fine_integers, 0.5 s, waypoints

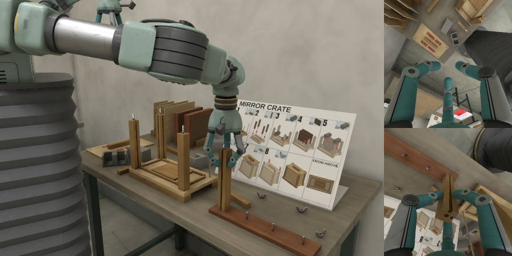R 548 -255 959, 0 0 -100, -34 94 0, 26, tips 0 -21 145, 19 10 146, -18 10 146. L 378 306 1301, 0 0 -100, 0 -100 0, 34, tips 0 25 147, 22 -13 147, -22 -12 147. Base. Camera 132 -901 1261, 42 87 -26, 90 -44 -1
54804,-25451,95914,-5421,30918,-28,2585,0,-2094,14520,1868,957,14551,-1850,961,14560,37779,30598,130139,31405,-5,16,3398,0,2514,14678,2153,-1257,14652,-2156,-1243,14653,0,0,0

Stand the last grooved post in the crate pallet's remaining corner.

54924,-24987,101240,-5418,30920,-23,685,0,-546,13801,-353,-143,13228,379,-151,13231,37766,30601,130145,31403,-5,20,3447,0,2534,14684,2117,-1202,14630,-2118,-1300,14630,2,-7,-6
